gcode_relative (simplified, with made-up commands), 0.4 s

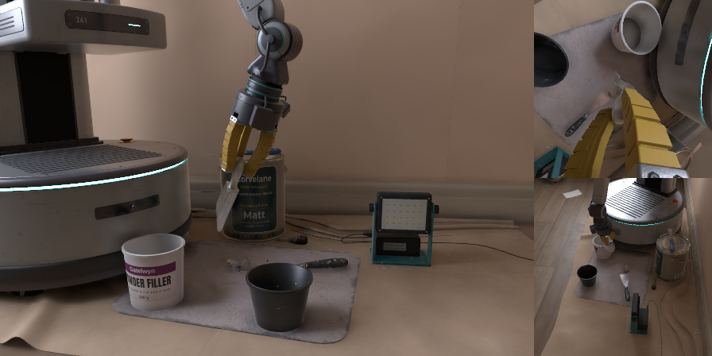R 445 135 246, -34 -12 -93, -86 -37 36, 21. Camera 1031 -414 402, -66 72 -21, 73 68 -1

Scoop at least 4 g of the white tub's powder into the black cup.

G91 G1 X0.4 Y-0.4 Z35.3 A0.0 B0.0 C0.0 S1.9
